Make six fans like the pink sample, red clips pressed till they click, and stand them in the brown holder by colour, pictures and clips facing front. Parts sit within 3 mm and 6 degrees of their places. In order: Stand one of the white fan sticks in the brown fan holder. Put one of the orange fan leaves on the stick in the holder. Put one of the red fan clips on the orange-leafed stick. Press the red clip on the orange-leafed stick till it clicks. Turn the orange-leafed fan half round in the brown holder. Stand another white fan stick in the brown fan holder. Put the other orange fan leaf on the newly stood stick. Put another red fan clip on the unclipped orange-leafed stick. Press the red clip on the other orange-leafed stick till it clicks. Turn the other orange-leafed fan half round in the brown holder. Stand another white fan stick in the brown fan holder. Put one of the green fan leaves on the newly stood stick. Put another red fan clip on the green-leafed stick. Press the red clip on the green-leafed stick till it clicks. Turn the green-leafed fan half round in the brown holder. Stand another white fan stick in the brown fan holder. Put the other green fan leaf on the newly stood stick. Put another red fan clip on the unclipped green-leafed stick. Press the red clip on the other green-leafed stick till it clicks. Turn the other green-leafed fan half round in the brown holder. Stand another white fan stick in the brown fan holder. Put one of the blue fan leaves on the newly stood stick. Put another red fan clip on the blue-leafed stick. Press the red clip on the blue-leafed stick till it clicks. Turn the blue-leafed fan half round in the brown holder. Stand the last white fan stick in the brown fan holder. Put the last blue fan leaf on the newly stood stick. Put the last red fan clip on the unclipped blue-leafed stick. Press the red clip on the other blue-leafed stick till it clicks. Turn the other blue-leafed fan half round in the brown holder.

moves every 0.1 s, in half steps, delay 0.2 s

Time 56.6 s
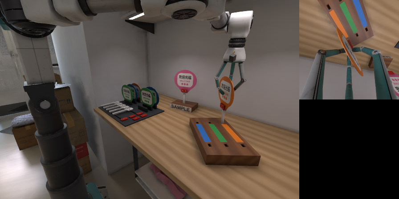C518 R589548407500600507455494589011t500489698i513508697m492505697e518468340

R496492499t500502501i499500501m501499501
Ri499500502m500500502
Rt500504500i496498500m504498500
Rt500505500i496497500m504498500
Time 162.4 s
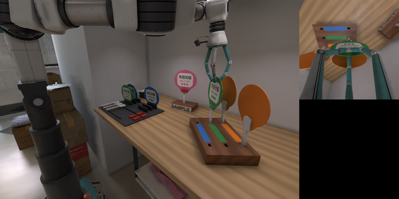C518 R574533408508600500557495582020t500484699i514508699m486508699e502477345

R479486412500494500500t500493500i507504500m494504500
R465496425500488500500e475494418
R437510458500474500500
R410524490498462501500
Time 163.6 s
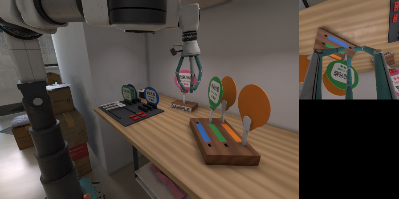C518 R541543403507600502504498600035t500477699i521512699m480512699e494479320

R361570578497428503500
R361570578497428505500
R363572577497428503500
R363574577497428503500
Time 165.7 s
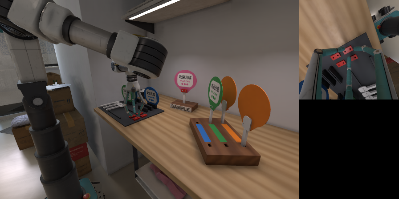C518 R473588442500600500406500533035t500477699i521512699m480512699e496505354

R496532499
R496532499500502500500
R496528499
R498524501
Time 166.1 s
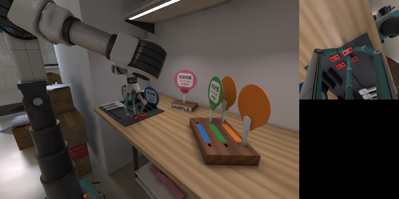C518 R473591442500600500406500533035t500477699i521512699m480512699e496506354

R498516501
hold
hold
hold
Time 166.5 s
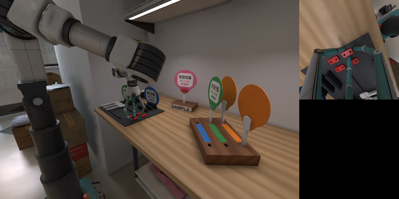C518 R473595442500600500406500534035t500477699i521512699m480512699e495508354

Rt500504500i497498500m503498500
hold
Rm503498500
Rt500504501i497498501m503498501
Ri497498501m503498501
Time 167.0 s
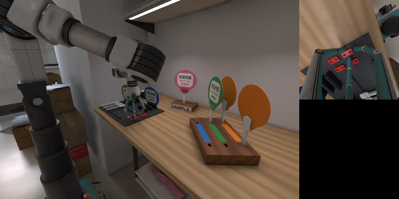C518 R473595442500600500406500534030t500480699i519511699m482511699e495508354

Rt500504500i496498500m504498500
Rt500499500i495497500m500500499
Rt500505498i495498498m505497498
Rt500511497i488493496m513492496
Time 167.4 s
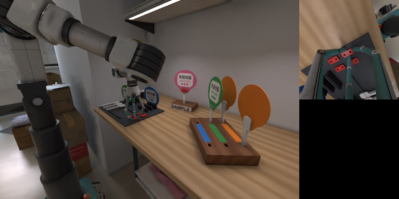C518 R473595442500600500406500534025t500482700i517509700m483510700e495508354

Rt500518494i483490493m521488492
R497490499t500518494i481489492m522486491
R497474499m521485491
R497460499t500513496i485491494m518486493
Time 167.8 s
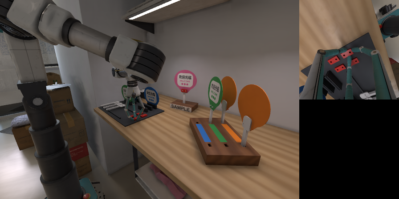C518 R473595442500600500406500534020t500484699i514508699m485510699e495508354

R498456501t500511497i489493496m514488495
R496464501
hold
Rt500512496i489494496m515488494
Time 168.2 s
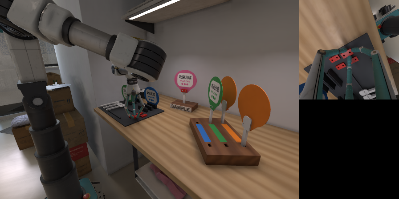C518 R473591441500600500406500534020t500485699i513508699m485510699e496507354

hold
hold
R500478500499498498500
R507460496498498494500
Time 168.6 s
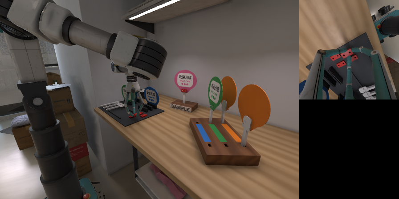C518 R473588442500600500406500534020t500484699i513508699m485510699e496506354

R527446487492492484500
R551446477486486471500m514487494
R583456464479476454500
R607466454472470440500i488493496m516486493e511468515
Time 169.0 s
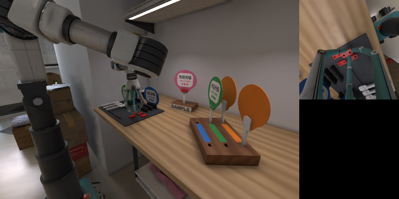C518 R474584441503600499406503533020t500484699i513508699m485510699e497504354

R623472446467466431500i489494496m515487494e510472511
R632472441465466427500t500514495i487492495m517486492e508476506
R635474438465466425500t500515495i485491495m519485492e504484494
R637476436464464423500t500517494i483490493m521483490e503488484
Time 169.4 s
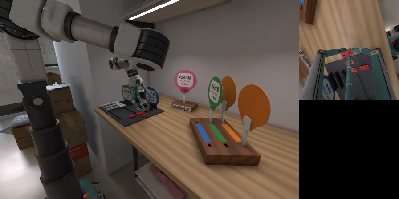C518 R491578434531595489407532517020t500484699i513508699m484509699e499499356

R637480436464464423500e501490478
R639482435464464423500i484490493e502488468
R642482434466464423500m520484491
R644484431467462425500e494500449
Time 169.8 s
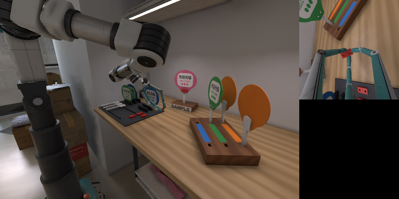C518 R516573423567572483426567491019t500485699i512508699m484509699e499497355

R639486435468464429500e487516435
R631486437469466432500e477534425
R618490448475472445500e477536436
R605492461480478458500e479528444
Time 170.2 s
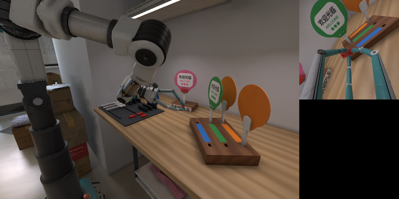C518 R541569413592536488462586466019t500485699i512508698m484509699e499496348

R585494476487486475500t499516494i486490494e485518461
R561496486t499514495i489492496m518486492e489512474
R536496494t499512496i492493497m516487493
Rt499512496i493494497
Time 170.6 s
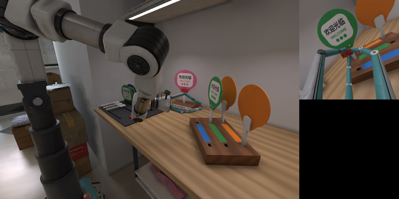C518 R559566407599511497489587452019t500485699i512508698m484509699e496501340

R504496499t499513496m517487493
Rt499513496
hold
hold
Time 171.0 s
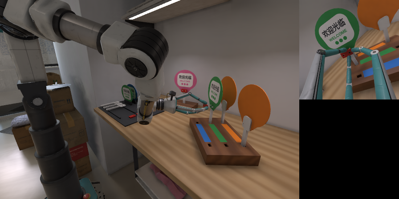C518 R564566406600509499492587451020t500484699i513507699m484509699e495502338

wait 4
Rt499513496i492495497m516485492
hold
hold
R509498501501502497500
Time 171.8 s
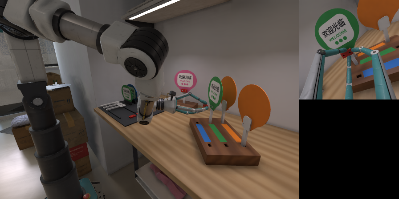C518 R564566406600509499492587451020t500484699i513507699m485509699e495502338

R522498503
R528498503
R525498500499502498500
R521498499
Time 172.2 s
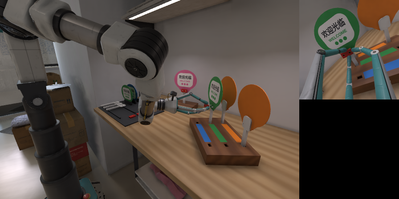C518 R566566406600508498492587451020t500484699i514507699m485509699e495502339

R516498499
hold
hold
R500496500
